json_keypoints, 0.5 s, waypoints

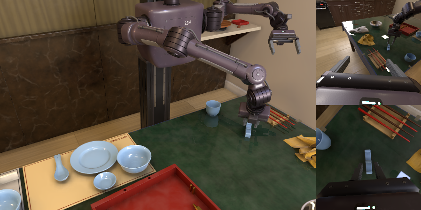R 522 118 51, -29 33 -90, 75 67 0, 34. L 350 481 250, 74 -46 -50, -54 -84 -4, 110. Base. Camera 1118 -652 695, -75 41 -53, 48 88 0
{"right": {"points": [557.4, 78.4, 158.5, 501.9, 99.7, 50.8, 542.2, 135.6, 50.8]}, "left": {"points": [261.5, 535.5, 310.0, 314.8, 426.3, 247.9, 385.3, 535.4, 252.5]}, "base": [0.0, 0.0, 0.000]}

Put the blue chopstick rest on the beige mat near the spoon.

{"right": {"points": [548.8, 88.6, 125.1, 493.4, 110.0, 17.5, 533.6, 145.9, 17.4]}, "left": {"points": [261.6, 535.4, 309.9, 315.0, 426.2, 247.7, 385.4, 535.4, 252.4]}, "base": [-0.1, -0.2, 0.000]}
